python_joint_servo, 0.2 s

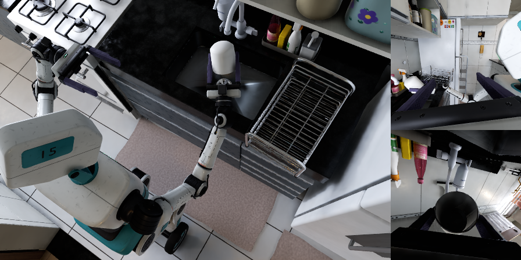R joints 33 6 -3 87 -100 27 112, 718 -145 183, 82 47 32, -46 88 -12, 96. L joints 63 48 -10 116 -54 68 -3, 361 96 374, 10 -99 -10, -98 -11 16, 128. Torso joints 286. Camera 140 -532 1229, 23 28 -93, 52 -84 -13
right.servo_j([0.577, 0.113, -0.045, 1.516, -1.747, 0.470, 1.958])
right.gripper.move(0.096)
left.servo_j([1.093, 0.838, -0.179, 2.027, -0.947, 1.191, -0.061])
left.gripper.move(0.128)
torso.move(0.286)

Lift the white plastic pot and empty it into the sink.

right.servo_j([0.577, 0.099, -0.034, 1.513, -1.710, 0.467, 1.951])
right.gripper.move(0.086)
